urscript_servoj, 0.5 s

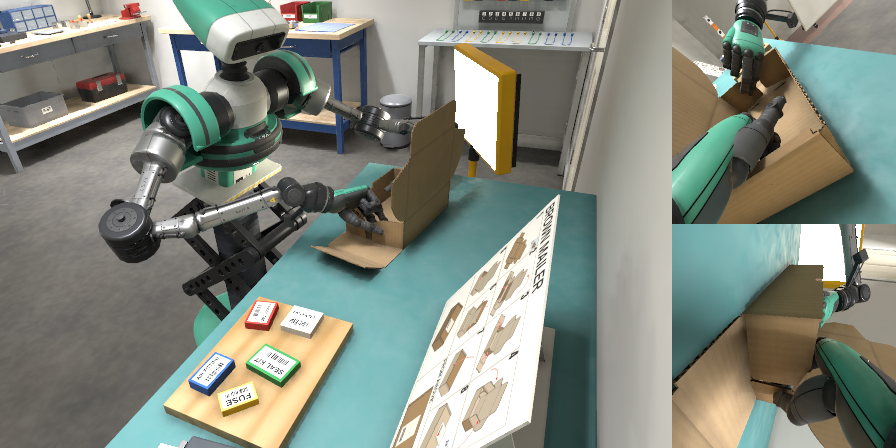R joints 52 61 -50 124 58 -32 -52, 549 -103 45, 82 8 -57, -4 100 7, 0, tips 14 40 123, 23 50 125, 7 52 124, -10 43 56, -22 41 51. L joints 61 35 -39 86 94 -85 -58, 533 99 4, -1 -16 -99, 5 99 -16, 0, tips 57 -103 75, 19 -31 85, 6 -33 89, -9 -31 86, -23 -32 79. Torso joints 187. Base. Camera 972 -897 616, -48 70 -53, 84 54 -5
servoj([0.9011, 1.0684, -0.8678, 2.1559, 1.0089, -0.5604, -0.9072]) # right
rq_move(255) # right
set_thumb([0.014, 0.040, 0.123]) # right
set_index([0.023, 0.050, 0.125]) # right
set_middle([0.007, 0.052, 0.124]) # right
set_ring([-0.010, 0.043, 0.056]) # right
set_little([-0.022, 0.041, 0.051]) # right
servoj([1.0569, 0.6032, -0.6828, 1.5005, 1.6386, -1.4800, -1.0103]) # left
rq_move(255) # left
set_thumb([0.057, -0.103, 0.075]) # left
set_index([0.019, -0.031, 0.085]) # left
set_middle([0.006, -0.033, 0.089]) # left
set_ring([-0.009, -0.031, 0.086]) # left
set_little([-0.023, -0.032, 0.079]) # left
set_torso([0.187])
set_base([0.000, 0.000, 0.0000])

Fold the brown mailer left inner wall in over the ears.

servoj([0.9048, 1.0611, -0.8682, 2.1488, 1.0063, -0.5709, -0.9030]) # right
set_thumb([0.019, 0.069, 0.107]) # right
set_index([0.020, 0.036, 0.119]) # right
set_middle([0.005, 0.038, 0.116]) # right
set_ring([-0.010, 0.042, 0.057]) # right
set_little([-0.021, 0.041, 0.052]) # right
servoj([1.0372, 0.6031, -0.6692, 1.4964, 1.6525, -1.4629, -1.0337]) # left
set_ring([-0.009, -0.031, 0.085]) # left
set_little([-0.022, -0.032, 0.079]) # left
set_base([0.000, 0.000, -0.0001])
